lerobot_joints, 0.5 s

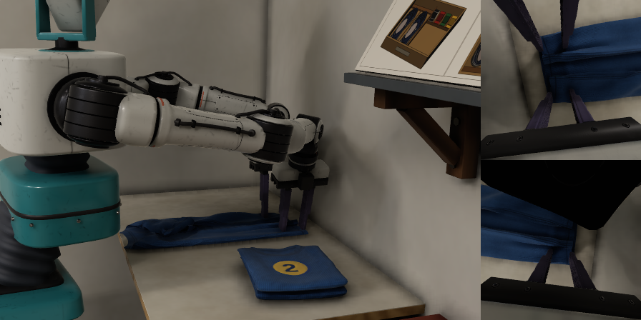R joints 79 6 -85 49 -93 73 -37, 604 -1 25, 6 25 -97, 98 -21 1, 41. L joints 87 3 -108 33 104 -78 -74, 628 118 21, 0 0 -100, -98 21 0, 42. Torso joints 338. Base. Camera -223 -1137 489, 50 84 -21, 86 -51 2
{"right_j1.pos": 78.5, "right_j2.pos": 5.9, "right_j3.pos": -84.9, "right_j4.pos": 48.7, "right_j5.pos": -92.7, "right_j6.pos": 73.0, "right_j7.pos": -36.7, "right_grip.pos": 32, "left_j1.pos": 86.8, "left_j2.pos": 3.4, "left_j3.pos": -107.9, "left_j4.pos": 32.6, "left_j5.pos": 103.9, "left_j6.pos": -77.6, "left_j7.pos": -73.7, "left_grip.pos": 33, "t1.pos": 337.9, "forward.pos": 0.0, "left.pos": 0.0, "turn_left.pos": 0.0}

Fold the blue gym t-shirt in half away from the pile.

{"right_j1.pos": 78.2, "right_j2.pos": 5.4, "right_j3.pos": -85.0, "right_j4.pos": 47.6, "right_j5.pos": -92.8, "right_j6.pos": 72.6, "right_j7.pos": -37.3, "right_grip.pos": 32, "left_j1.pos": 85.8, "left_j2.pos": 2.8, "left_j3.pos": -107.8, "left_j4.pos": 31.1, "left_j5.pos": 103.6, "left_j6.pos": -77.2, "left_j7.pos": -74.4, "left_grip.pos": 33, "t1.pos": 337.8, "forward.pos": 0.0, "left.pos": 0.0, "turn_left.pos": 0.0}
